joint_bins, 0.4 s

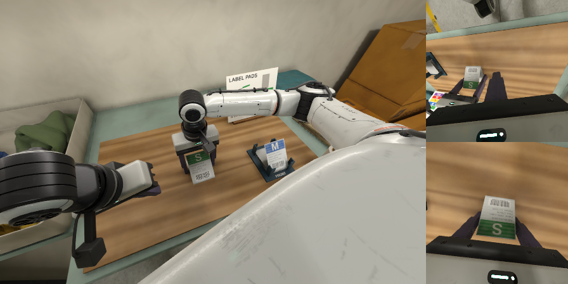R joints 66 42 -76 110 73 -93 79, 416 -170 21, 0 0 -100, 23 97 0, 88. L joints 88 28 -91 128 69 -73 92, 363 -12 111, 24 -32 -91, 23 94 -27, 0. Torso joints 337. Camera 134 -43 503, 55 -36 -76, -55 -83 0

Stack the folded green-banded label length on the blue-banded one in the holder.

128 127 128 127 129 127 128 155 128 128 128 128 128 128 128 1 128
